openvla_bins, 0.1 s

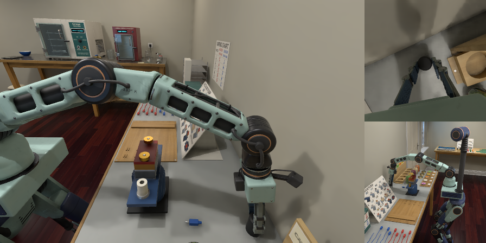R 210 276 480, 19 88 43, -11 46 -88, 42. Base. Camera 514, 3 -88 -47

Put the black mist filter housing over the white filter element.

128 121 125 126 128 129 63 128 128 128
